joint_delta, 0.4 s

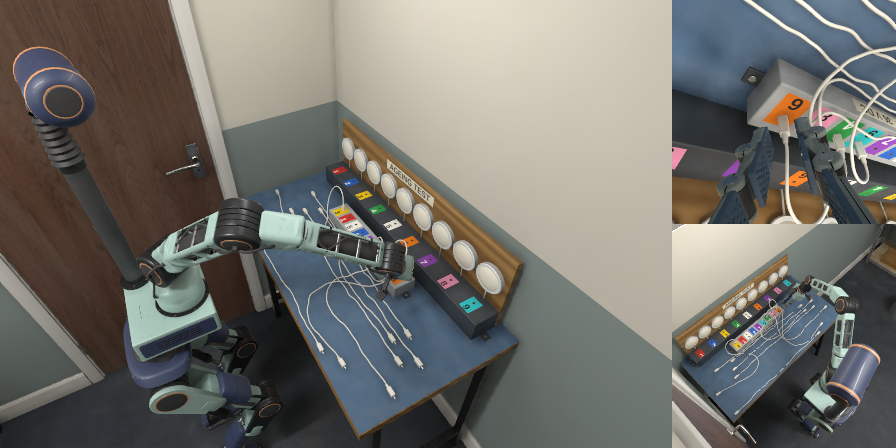R joints 56 48 34 82 13 49 -90, 617 -223 115, 41 40 -82, -74 68 -4, 24. Torso joints 304. Base. Camera 117 -855 1024, 32 67 -66, 89 -46 -4

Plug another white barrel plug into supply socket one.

R451366445583398517534500
